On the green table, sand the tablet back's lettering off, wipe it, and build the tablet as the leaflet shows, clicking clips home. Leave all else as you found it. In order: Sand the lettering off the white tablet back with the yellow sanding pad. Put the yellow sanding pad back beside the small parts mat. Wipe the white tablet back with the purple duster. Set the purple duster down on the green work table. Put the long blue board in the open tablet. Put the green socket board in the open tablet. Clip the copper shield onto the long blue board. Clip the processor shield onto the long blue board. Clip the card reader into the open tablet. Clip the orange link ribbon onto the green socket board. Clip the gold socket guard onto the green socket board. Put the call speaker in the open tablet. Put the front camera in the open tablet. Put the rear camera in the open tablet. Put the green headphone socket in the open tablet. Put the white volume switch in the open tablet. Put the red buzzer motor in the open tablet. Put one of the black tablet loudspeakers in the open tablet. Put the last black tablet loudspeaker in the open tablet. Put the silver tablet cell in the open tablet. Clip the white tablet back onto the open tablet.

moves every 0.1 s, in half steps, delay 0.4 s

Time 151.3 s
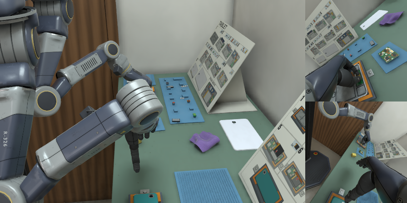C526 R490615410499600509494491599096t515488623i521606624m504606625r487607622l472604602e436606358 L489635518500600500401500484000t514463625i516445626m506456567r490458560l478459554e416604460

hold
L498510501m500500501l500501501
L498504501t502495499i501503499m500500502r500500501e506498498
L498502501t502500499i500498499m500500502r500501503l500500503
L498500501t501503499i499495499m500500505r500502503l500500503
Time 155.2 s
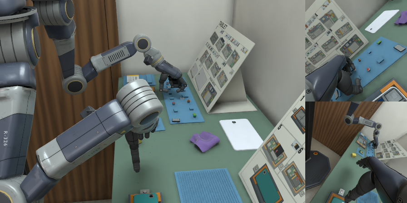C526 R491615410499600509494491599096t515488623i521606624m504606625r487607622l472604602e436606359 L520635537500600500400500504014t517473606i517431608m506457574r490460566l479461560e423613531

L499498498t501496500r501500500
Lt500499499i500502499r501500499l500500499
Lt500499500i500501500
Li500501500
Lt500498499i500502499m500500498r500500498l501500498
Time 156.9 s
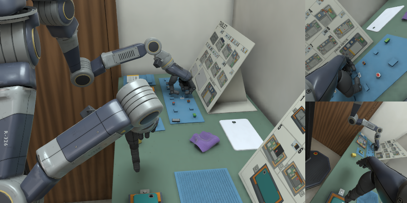C526 R491615410499600509494491599096t515488623i521606624m504606625r487607622l472604602e436607358 L528640540502600499401502510010t517471606i518435608m506456575r490460566l478461560e428610537

hold
Lt500496500i500505500
hold
Lt501496500i501505500
Lt501497500i501505500
Li501505500
Lt501501499i500501499
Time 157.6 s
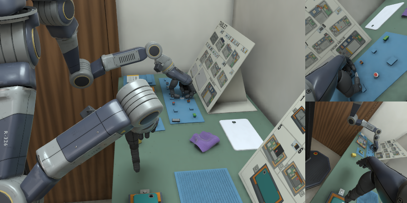C526 R491615410499600509494491599096t515488623i521606624m504606625r487607622l472604602e436607359 L529643540502600499401502510009t517470606i518436608m506456575r491460566l478461560e428611536

Lt501499498i500503498m500500498r500500498l500500499
Lt501496497i500504497m500500497r500500497l501500497
Lm500500497
Li501505498m500500497r500500497l501499497
L499492498t500498499i501504498m500500497r499500497
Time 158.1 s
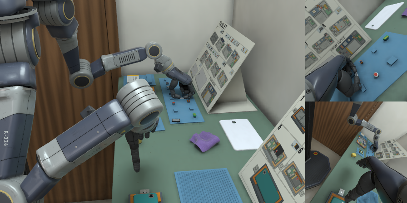C526 R491615410499600509494491599096t515488623i521606624m504606625r487607622l472604602e436607358 L529643540502600499401502510004t517468607i519441608m506456575r490460566l478461560e427611535

L499478498t500499499m500500497l500500498
L497466500m500500497r500499498l500500498
L491464505i500503499
L475470510502498499500r500499499
L447482521500494500500e464512478
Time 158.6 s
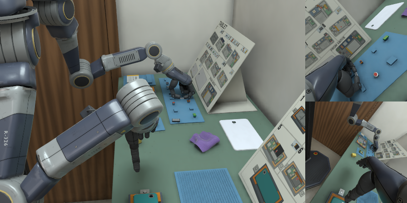C526 R491615410499600509494491599096t515488623i521606624m504606625r487607622l472604602e436607358 L529643540502600499401502510004t518467606i518441608m506456570r490460562l479460556e427611536

L421492529500490500500e449520454
L403496536500488500500
L397496539500488500500t500498499i501504498
L395496540500486500500i501505498e492524387
L394498541500486503500t500497498i501505497m500500499r500499499l500499499e515516389
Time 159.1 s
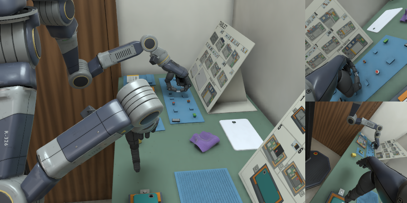C526 R491615410499600509494491599096t515488623i521606624m504606625r487607622l472604602e436606359 L523636542503600500400503508004t518467606i518441608m506456567r490459560l479460554e424612534

L393502540500488503500t500496498i501505497m500500498r500499498e521506412
L402502535500490503500m500500497r500499497l500499498
L424506527500492503500
L448512519500494503500m500499498l500499498
L475524510t500497498r499499499
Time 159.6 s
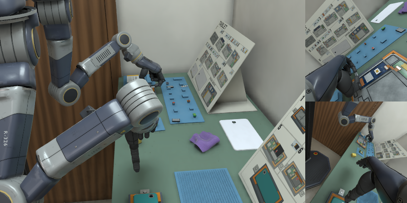C526 R490615410499600509494491599096t515488623i521606624m504606625r487607622l472604602e436606358 L496634552504600500400504495004t518468607i518441608m506456567r490459560l479460554e418618507

L493526504t499498498i500503498m500499500l501500500
L497514500i500503499m500501502r500500501l501501502
Lm500501503r500501503
Lt500499499m500501503l500501502
hold
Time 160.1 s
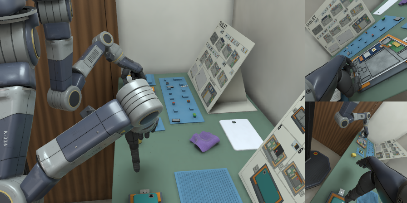C526 R490615410499600509494491599096t515488623i521606624m504606625r487607622l472604602e436607358 L478637559503600500401503488004t518468607i519441608m506455563r490458557l478458551e421618496

L500500500
L501502502500502500500
L503504500
L500504500500502500500
L497504500
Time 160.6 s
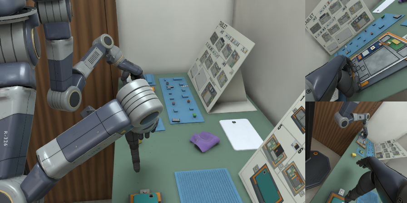C526 R491615410499600509494491599096t515488623i521606624m504606625r487607622l472604602e436607358 L478639559502600500401502488004t517467607i518441608m506456567r490458559l478460554e421618496

L496504501
hold
L497500503
L495500504
L498500501
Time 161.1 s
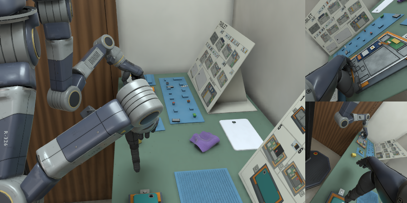C526 R491615410499600509494491599096t515488623i521606624m504606625r487607622l472604602e436607358 L479640559502600500401502490004t517467607i518441608m506456567r490458559l478460554e421618496

hold
hold
Lm500500501r500500501l501500501
Li500501499l500500501
Lt500501500i500499500m500500499r500500499l500500499
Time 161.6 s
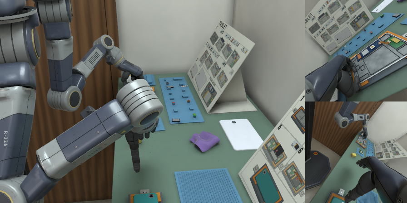C526 R491615410499600509494491599096t515488623i521606624m504606625r487607622l472604602e436607358 L478640559502600500401502490004t517468607i518441608m506456567r490458559l478460554e421618496

Lt500502500i500498500m500500499r500500499l500500499
Lt500503501i500497500
Lt500501500
hold
L497492500
L497482500
L507470496i499499500m500500503r500500502l500500502
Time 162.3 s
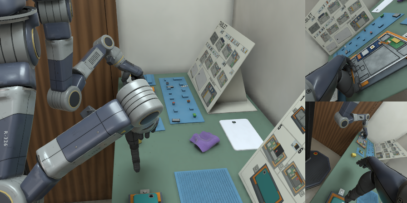C526 R491615410499600509494491599096t515488623i521606624m504606625r487607622l472604602e436607358 L478640559502600500401502490006t517469607i518439608m506456566r490458559l478460553e421618496

L521466488m500500505r500502503l501502503
L552476472i500499500m500500506r500502504l501502503
L584490457r500502503l501501503
L600498448r500500502
L604500447m500500502r500500502e506500545
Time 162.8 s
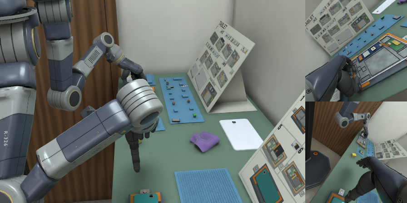C526 R491615410499600509494491599096t515488623i521606624m504606625r487607622l472604602e436607358 L479637559502600500401502490007t517469607i518438608m506456567r490458560l478460554e421618498

L604498447500500497500l500500501e516496557
L605498445r500500502l500500501
L604500447
L602500447
L584498457
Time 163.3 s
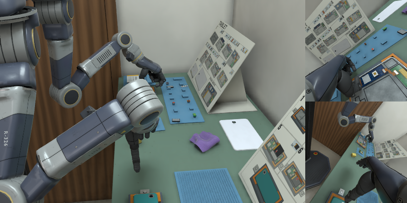C526 R491615410499600509494491599096t515488623i521606624m504606625r487607622l472604602e436607358 L501634548501600500401501490008t517469607i518436608m506457573r490460564l479461558e420618508

L561498467l500500501
L533498483
L509498495
hold
hold
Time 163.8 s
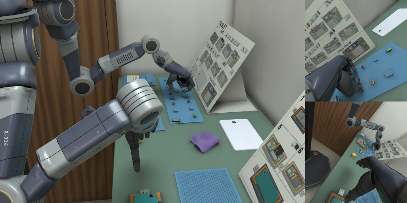C526 R491615410499600509494491599096t515488623i521606624m504606625r487607622l472604602e436606359 L529634534502600500401502490008t517469607i518436608m506457574r490460566l479461559e431614526

hold
hold
L498500501
hold
hold
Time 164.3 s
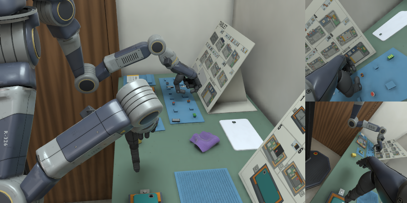C526 R491615410499600509494491599096t515488623i521606624m504606625r487607622l472604602e436607359 L533634532503600500401503490008t517469607i518436608m506457574r490460566l478461560e434613528

L502520496
L505540491
L504538492
L502526496
L499514498
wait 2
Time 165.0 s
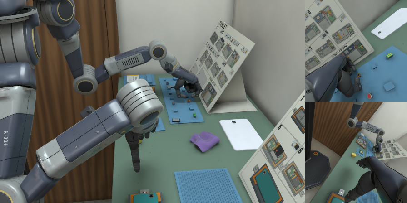C526 R491615410499600509494491599096t515488623i521606624m504606625r487607622l472604602e436606359 L534639531502600500401502490008t517469607i518436608m506457574r490460566l478461560e434614527

hold
hold
hold
L499496498
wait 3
Lt500495500i500505500
hold
